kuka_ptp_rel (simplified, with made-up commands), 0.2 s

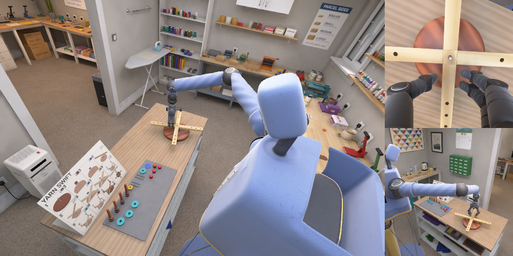R joints 98 43 -120 79 -69 11 2, 859 -435 111, -4 -1 -100, -57 82 2, 48, tips 0 -36 177, 15 35 178, -15 34 178. Torso joints 843. Base. Camera 89 475 1093, 40 -65 -65, -78 -61 13

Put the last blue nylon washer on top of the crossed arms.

PTP_REL {A1 0.01, A2 0.03, A3 0.01, A4 0.05, A5 0.00, A6 -0.03, A7 0.02}
GRIP(70.1)
SET_thumb({thumb_x 0.0, thumb_y -15.8, thumb_z 3.9})
SET_index({index_x 0.0, index_y 16.1, index_z 2.9})
SET_middle({middle_x 0.0, middle_y 16.6, middle_z 2.9})
